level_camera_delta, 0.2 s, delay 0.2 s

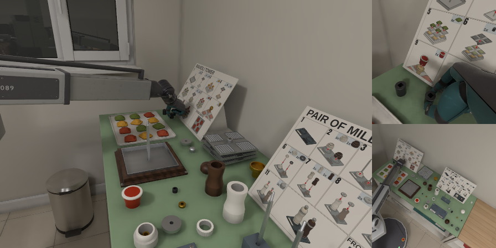R -53 429 1115, -27 89 37, 81 0 59, 3, tips 15 30 122, 16 62 122, 7 33 74, -8 28 68, -17 31 60. Base. Camera 452, 2 40 92, 100 -4 0

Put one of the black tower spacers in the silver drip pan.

R498475490500498500497t501506498i501495499m500500500r500500499l500500500 B500500500
